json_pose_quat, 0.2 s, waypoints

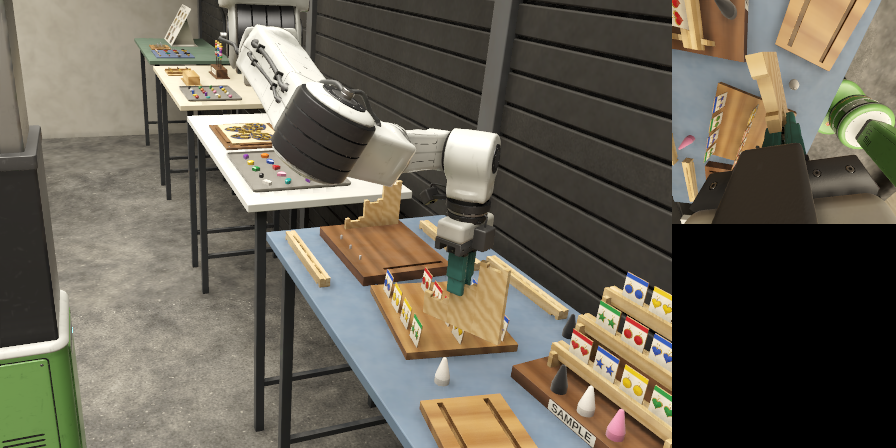R 607 -232 175, 1 -2 -100, -91 -42 0, 8. Base. Camera 50 -1043 671, 35 86 -38, 93 -36 5
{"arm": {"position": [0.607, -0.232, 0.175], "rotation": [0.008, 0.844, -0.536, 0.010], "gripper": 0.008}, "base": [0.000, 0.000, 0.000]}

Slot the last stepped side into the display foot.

{"arm": {"position": [0.628, -0.182, 0.181], "rotation": [0.007, 0.879, -0.477, 0.011], "gripper": 0.000}}
